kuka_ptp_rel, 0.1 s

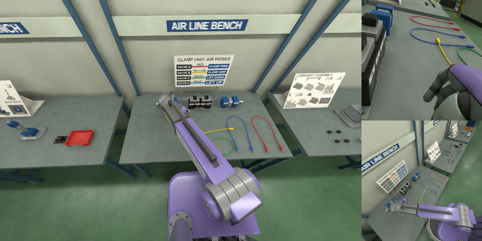R joints -24 78 147 -39 -95 150, 649 114 79, 36 -16 -92, -42 -91 -1, 13, tips 17 25 104, 17 71 105, 6 36 86, -8 31 77, -18 32 68. Torso joints 707. Base. Camera 28 169 855, 57 -3 -82, -5 -100 0

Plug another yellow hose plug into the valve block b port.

PTP_REL {A1 2.17, A2 -0.20, A3 -8.4, A4 0.37, A5 -0.65, A6 1.70}
GRIP(13.1)
